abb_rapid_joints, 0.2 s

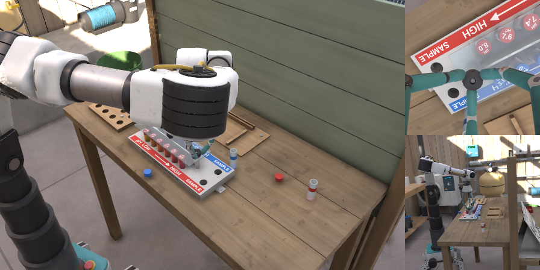R joints 34 94 -52 117 -96 71 -167, 329 -423 87, 0 0 -100, 98 20 0, 21, tips 0 -17 199, 15 9 199, -15 7 199. Torso joints 445. Base. Camera -363 -825 814, 68 37 -64, 45 -89 -4
MoveAbsJ [33.7,94.3,-52.5,116.7,-95.8,71.2,-166.7], vmax, fine, tool0;
g_MoveTo 21.5;
Set_thumb [0.0,-17.2,198.7];
Set_index [15.1,8.9,198.9];
Set_middle [-15.0,7.4,198.9];
Set_torso [444.5];
Set_base [0.0,0.0,0.0];

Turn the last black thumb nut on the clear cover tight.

MoveAbsJ [33.8,94.2,-52.2,116.7,-95.8,71.6,-166.6], vmax, fine, tool0;
g_MoveTo 6.1;
Set_thumb [0.0,-2.7,194.2];
Set_index [-3.9,-3.0,190.9];
Set_middle [4.4,-1.0,191.5];
Set_base [0.1,-0.1,0.0];
